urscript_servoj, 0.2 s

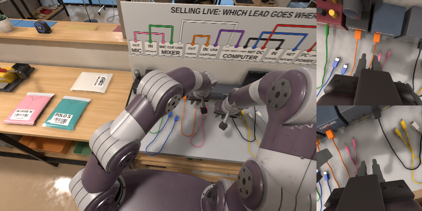R joints 9 5 24 115 -1 15 2, 439 -249 77, 34 -6 -94, -18 -98 0, 21. L joints -40 39 11 72 -18 42 51, 513 -130 76, 34 -2 -94, -3 -100 1, 20. Torso joints 644. Base. Camera 17 12 653, 61 7 -79, 11 -99 0
servoj([0.1606, 0.0864, 0.4228, 2.0145, -0.0188, 0.2685, 0.0431]) # right
rq_move(199) # right
servoj([-0.7043, 0.6873, 0.1949, 1.2634, -0.3217, 0.7389, 0.8879]) # left
rq_move(199) # left
set_torso([0.644])
set_base([0.000, 0.000, 0.0000])

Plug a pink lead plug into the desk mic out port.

servoj([0.1504, 0.0833, 0.4224, 2.0161, -0.0388, 0.2703, 0.0708]) # right
servoj([-0.6997, 0.6782, 0.1986, 1.2741, -0.3204, 0.7310, 0.8847]) # left
set_base([0.000, -0.035, 0.0000])
